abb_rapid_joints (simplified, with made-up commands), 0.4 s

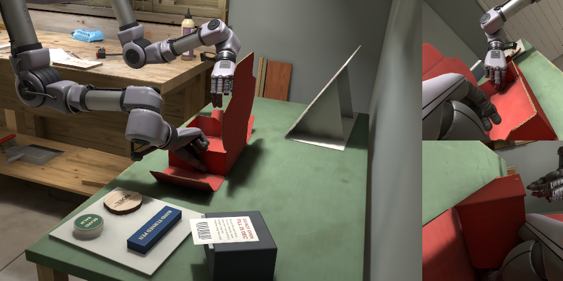R joints 10 1 87 55 -68 -119, 548 -129 21, 66 20 -73, -15 98 13, 0, tips 14 41 124, 21 53 125, 5 52 124, -12 43 56, -28 40 51. L joints 14 4 102 54 -94 -65, 492 133 112, 12 -24 -96, -19 95 -26, 20, tips 15 -30 124, 22 -65 125, 5 -64 125, -11 -40 66, -27 -38 59. Torso joints 694. Base. Camera 876 -1056 515, -29 87 -39, 94 34 5
T_ROB_R: MoveAbsJ [10.1,1.3,86.8,54.8,-68.4,-118.7], v10, fine, tool0;
T_ROB_R: g_MoveTo 0.0;
T_ROB_R: Set_thumb [13.9,40.9,123.7];
T_ROB_R: Set_index [20.9,52.9,125.4];
T_ROB_R: Set_middle [5.0,52.3,124.1];
T_ROB_R: Set_ring [-11.8,43.2,56.2];
T_ROB_R: Set_little [-27.7,40.2,50.9];
T_ROB_L: MoveAbsJ [13.7,3.6,102.0,53.6,-94.0,-64.9], v10, fine, tool0;
T_ROB_L: g_MoveTo 19.7;
T_ROB_L: Set_thumb [15.1,-29.8,124.4];
T_ROB_L: Set_index [22.0,-64.5,125.5];
T_ROB_L: Set_middle [5.0,-64.5,125.1];
T_ROB_L: Set_ring [-11.3,-40.3,65.8];
T_ROB_L: Set_little [-27.0,-37.5,59.2];
Set_torso [693.9];
Set_base [0.0,0.0,0.0];

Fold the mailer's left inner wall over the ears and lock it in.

T_ROB_R: MoveAbsJ [10.1,1.3,85.8,55.2,-68.2,-119.2], v20, fine, tool0;
T_ROB_R: Set_thumb [24.2,75.0,105.2];
T_ROB_R: Set_index [18.9,32.4,114.8];
T_ROB_R: Set_middle [5.0,36.3,115.1];
T_ROB_R: Set_ring [-11.6,42.5,56.0];
T_ROB_R: Set_little [-27.6,40.3,50.9];
T_ROB_L: MoveAbsJ [11.2,11.1,103.6,59.4,-84.9,-49.2], v100, fine, tool0;
T_ROB_L: g_MoveTo 20.6;
T_ROB_L: Set_thumb [15.3,-29.7,124.0];
T_ROB_L: Set_index [22.4,-64.2,125.5];
T_ROB_L: Set_middle [5.0,-64.4,125.4];
T_ROB_L: Set_ring [-11.5,-40.5,65.8];
T_ROB_L: Set_little [-27.3,-37.5,59.2];
